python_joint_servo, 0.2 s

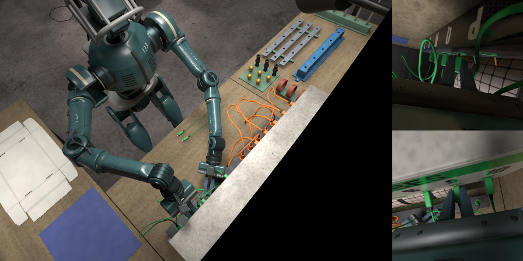R joints 99 35 -95 62 -97 69 -150, 682 -273 270, 48 -1 -88, -1 -100 1, 11. L joints 61 0 -78 44 -78 23 -47, 625 -145 75, 42 -77 -48, 88 47 1, 11. Torso joints 393. Base. Camera 871 -337 1134, -40 31 -86, 72 68 -9
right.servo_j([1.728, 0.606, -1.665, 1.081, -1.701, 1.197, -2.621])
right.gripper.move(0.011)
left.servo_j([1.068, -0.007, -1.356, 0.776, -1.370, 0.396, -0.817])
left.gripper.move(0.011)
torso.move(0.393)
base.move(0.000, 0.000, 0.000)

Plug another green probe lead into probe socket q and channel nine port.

right.servo_j([1.710, 0.574, -1.657, 1.009, -1.714, 1.138, -2.652])
right.gripper.move(0.000)
left.servo_j([1.042, -0.076, -1.311, 0.631, -1.321, 0.457, -0.943])
left.gripper.move(0.000)
torso.move(0.392)
